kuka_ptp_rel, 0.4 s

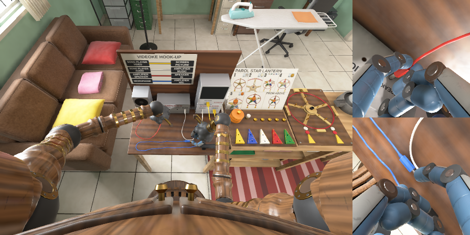R joints 46 -10 -39 103 20 -98 86, 481 -115 57, 0 45 -89, 0 -89 -45, 0, tips 0 23 145, 20 0 179, 0 -25 102, -20 0 179. L joints 46 47 -111 94 24 -68 67, 651 108 60, 37 0 -93, -93 0 -37, 0, tips 0 -23 146, 10 -1 179, 0 24 102, -11 0 180. Torso joints 581. Base. Head 0 60. Camera 101 1 1009, 49 0 -87, 0 -100 0

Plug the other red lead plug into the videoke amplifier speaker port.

R: SET_thumb({thumb_x 0.0, thumb_y -0.5, thumb_z 1.9})
L: PTP_REL {A1 0.04, A2 0.28, A3 0.34, A4 0.47, A5 0.36, A6 -0.45, A7 -0.20}
